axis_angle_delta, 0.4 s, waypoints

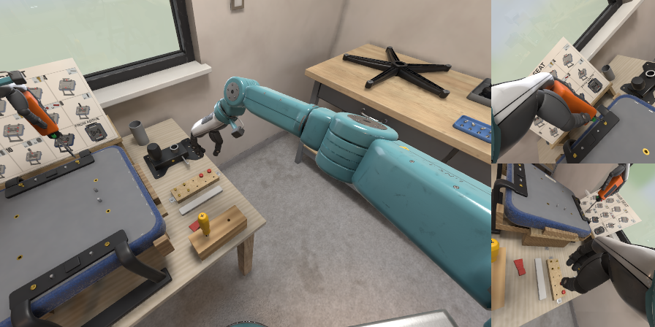R 588 36 285, 0 0 -100, 27 96 0, 26, tips 15 26 124, 24 67 126, 6 67 125. L 659 468 397, 1 -3 -100, -94 -34 0, 34, tips 24 -21 124, 23 -72 125, 5 -69 124. Base. Camera 120 -11 743, 66 -9 -75, -14 -99 0

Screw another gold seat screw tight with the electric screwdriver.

right position: 0.0 0.0 0.0; gripper: 2.5; thumb: 0.0 0.0 0.0; middle: 0.0 -0.1 0.0
left position: -0.1 0.0 -0.5; rotation: 0.99 -0.13 -0.10 0.6; gripper: 1.9; thumb: 0.0 -4.1 -1.7; index: -0.2 2.5 -0.8; middle: 0.0 2.0 -0.9
base: 0.0 0.0 0.0
